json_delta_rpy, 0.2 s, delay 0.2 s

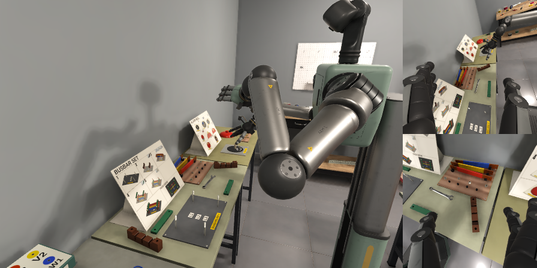R 529 -446 1050, 66 33 -68, 43 -90 -1, 126, tips 0 -75 145, 23 102 130, 0 73 147, -23 102 130. L 433 46 1381, 37 -85 -37, -88 -21 -42, 126, tips 0 76 145, 23 -74 147, 0 -74 147, -23 -74 147. Base. Camera 258 993 1548, 31 -90 -31, -94 -33 1

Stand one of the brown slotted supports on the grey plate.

{"right": {"position": {"x": 9.5, "y": 0.5, "z": -38.7}, "grip": 0.80, "thumb": {"thumb_x": 0.0, "thumb_y": 5.8, "thumb_z": 0.2}, "middle": {"middle_x": 0.0, "middle_y": -7.0, "middle_z": 0.2}}, "left": {"position": {"x": 0.4, "y": 0.1, "z": -0.1}}}
